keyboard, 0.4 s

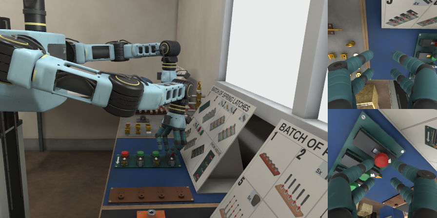R 33 359 870, -16 97 -17, 73 0 -68, 28, tips 18 -22 131, 19 22 131, -19 22 131, -19 -22 131. L 26 229 1093, 0 100 -1, 10 -1 -99, 30, tips 19 23 131, 19 -23 131, -19 -23 131, -19 23 131. Base. Camera 419, 1 24 97, 100 -4 0

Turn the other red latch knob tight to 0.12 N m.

R> d14 f5 s1 q48 x1
